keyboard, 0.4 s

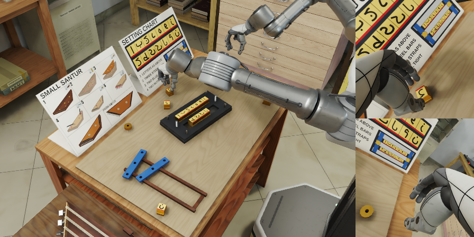R 266 881 1373, 0 100 0, -68 0 73, 40, tips 14 23 134, 26 79 135, 7 79 135, -11 43 71. L -41 961 1205, 0 100 0, 52 0 -85, 37, tips 14 -24 134, 25 -77 135, 7 -77 135, -11 -43 71. Base. Camera 1843, 0 70 72, 100 0 0

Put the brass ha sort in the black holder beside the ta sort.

L> f19 w1 x9 thumb 1 -3 0 index 0 5 0 middle 0 5 0 ring 0 -1 1
